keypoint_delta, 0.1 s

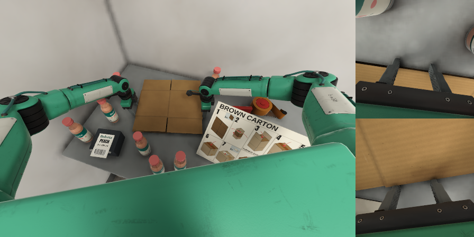R 154 735 500, 5 100 0, 5 -1 100, 60. L -256 735 517, 12 99 -1, 5 0 100, 60. Base. Head -10 58. Camera 748, 0 85 52, 100 0 0

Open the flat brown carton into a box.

R494486500497500500496501500 L504501500508498499507499499 B500500500
